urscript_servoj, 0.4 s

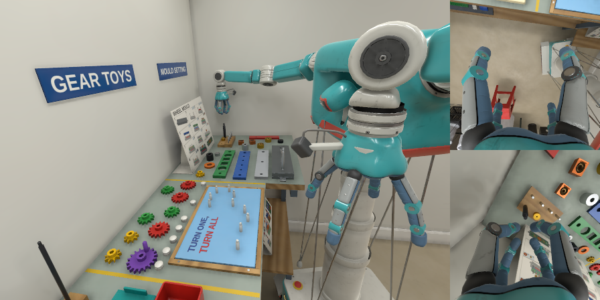R joints 46 69 -25 43 69 -95 -89, 456 -678 189, -1 0 -100, 39 92 0, 27, tips 0 -20 123, 20 0 123, 0 20 123, -20 0 123. L joints 23 98 -19 129 -82 86 -10, 311 413 256, 1 0 -100, 60 -80 0, 126, tips 0 73 123, 73 0 123, 0 -73 123, -73 0 123. Torso joints 517. Base. Camera 511 669 477, -3 -93 -37, -100 6 -7
servoj([0.7994, 1.1961, -0.4376, 0.7531, 1.1984, -1.6547, -1.5586]) # right
rq_move(201) # right
set_thumb([0.000, -0.020, 0.123]) # right
set_index([0.020, 0.000, 0.123]) # right
set_middle([0.000, 0.020, 0.123]) # right
set_ring([-0.020, 0.000, 0.123]) # right
servoj([0.4051, 1.7071, -0.3403, 2.2590, -1.4360, 1.5051, -0.1775]) # left
rq_move(0) # left
set_thumb([0.000, 0.073, 0.123]) # left
set_index([0.073, 0.000, 0.123]) # left
set_middle([0.000, -0.073, 0.123]) # left
set_ring([-0.073, 0.000, 0.123]) # left
set_torso([0.517])
set_base([0.000, 0.000, 0.0000])

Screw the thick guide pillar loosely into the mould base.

servoj([0.7944, 1.1886, -0.3528, 0.7694, 1.1369, -1.7004, -1.5632]) # right
set_index([0.020, 0.000, 0.122]) # right
servoj([0.4031, 1.7340, -0.3083, 2.2590, -1.4026, 1.5067, -0.1849]) # left
set_torso([0.475])
set_base([0.000, 0.000, 0.0003])
